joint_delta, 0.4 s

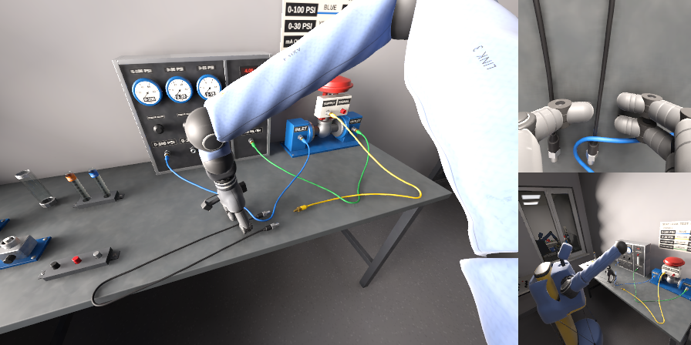R joints 121 9 -115 122 -67 14 171, 576 35 6, 8 -15 -99, 89 46 0, 26, tips 0 -25 158, 15 23 160, -15 23 160. Torso joints 556. Base. Head -3 36. Camera 143 -6 523, 81 -4 -59, -5 -100 0

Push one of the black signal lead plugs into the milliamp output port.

R502535485505498498492501t500500500i500501501m500500499 T499 B500500500 E501500
